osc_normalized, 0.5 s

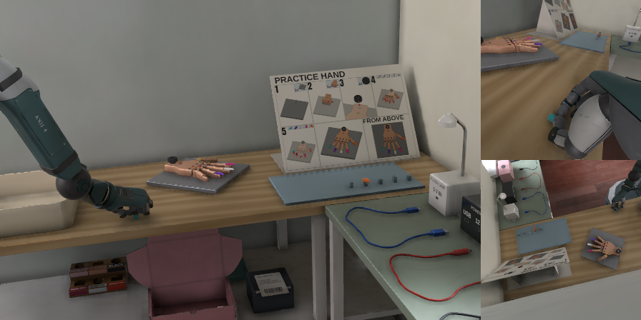R 540 420 8, 2 58 -81, 100 3 5, 0, tips 17 37 106, 19 54 107, 7 44 68. Base. Camera 588 -939 591, 16 93 -32, 98 -19 -6

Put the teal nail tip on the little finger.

[0.011, -0.015, -0.020, 0.015, 0.008, -0.017, 0.81, 0.000, -0.016, -0.002, -0.006, 0.029, -0.001, 0.000, 0.000, 0.013, 0.000, 0.000, 0.000]
